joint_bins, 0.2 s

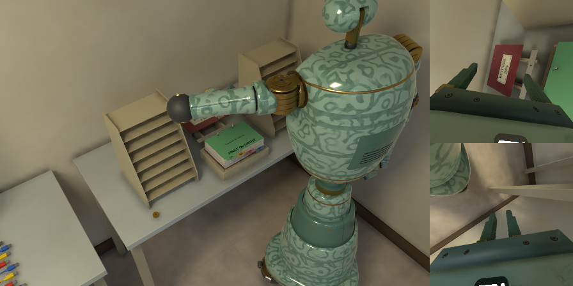R joints 13 34 -112 65 -29 -59 -111, 134 -281 591, 52 1 -85, 85 1 52, 22. L joints 92 73 -124 123 18 -37 -158, 469 293 1001, 72 -25 -64, -69 -14 -71, 100. Torso joints 425. Base. Camera -779 805 2041, 68 -27 -69, -42 -90 -6

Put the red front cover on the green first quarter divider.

128 128 128 128 128 127 128 51 128 129 128 128 127 129 128 231 128 140 119 126
